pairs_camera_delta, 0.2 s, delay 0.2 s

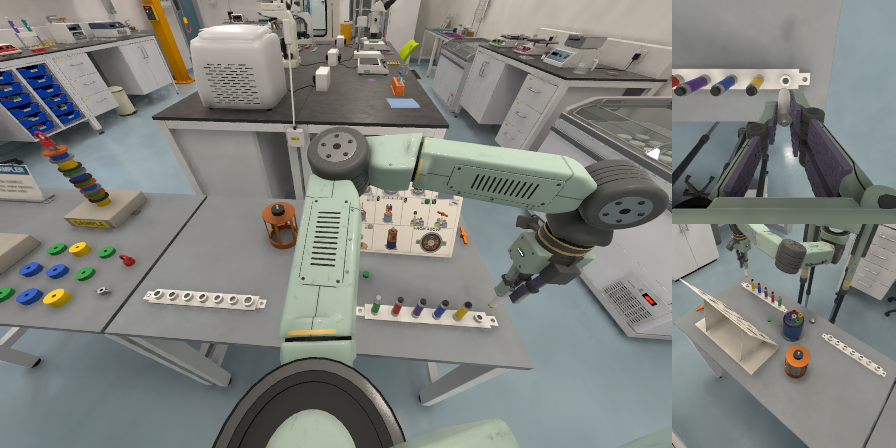R 357 135 463, 0 71 71, 100 5 -6, 13. Base. Camera 581, 0 -71 -71

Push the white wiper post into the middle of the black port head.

position x=-71 y=-36 z=-6 rotation rx=-0.1 ry=-0.1 rz=+0.1 grip=-12 | base forward=+0 left=+0 turn_left=+0.0
